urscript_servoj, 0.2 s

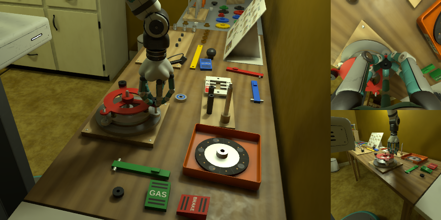R joints -17 39 106 0 34 114, 555 152 105, 0 0 -100, -13 -99 0, 23, tips 0 -19 146, 19 -6 147, 12 15 146, -12 16 146, -19 -6 147. Torso joints 754. Camera 787 -616 613, -21 80 -56, 96 27 2
servoj([-0.2957, 0.6876, 1.8527, 0.0037, 0.5996, 1.9961])
rq_move(218)
set_thumb([0.000, -0.019, 0.146])
set_index([0.019, -0.006, 0.147])
set_middle([0.012, 0.015, 0.146])
set_ring([-0.012, 0.016, 0.146])
set_little([-0.019, -0.006, 0.147])
set_torso([0.754])

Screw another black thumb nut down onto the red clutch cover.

servoj([-0.2954, 0.6846, 1.8554, 0.0032, 0.6005, 2.4499])
rq_move(242)
set_thumb([0.000, -0.009, 0.141])
set_index([0.003, 0.000, 0.138])
set_middle([0.003, 0.004, 0.139])
set_ring([-0.003, 0.006, 0.139])
set_little([-0.003, -0.004, 0.139])
